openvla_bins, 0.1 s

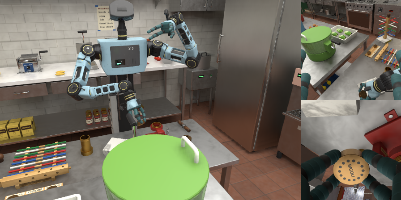R -58 123 1204, 39 92 -2, 38 -14 91, 25, tips 19 -20 130, 19 22 130, -19 22 131, -19 -21 131. L 53 -356 1145, -47 60 -64, -84 -10 53, 112, tips 19 66 131, 19 -66 131, -19 -66 131, -19 66 131. Base. Camera 733, -1 -92 -38

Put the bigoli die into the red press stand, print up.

142 121 137 140 113 139 24 128 128 128 128 128 128 128 128 128 128 127 128 128 128 128 128 128 128 255 128 128 128 128 128 128 128 128 128 128 128 128 128 128 128
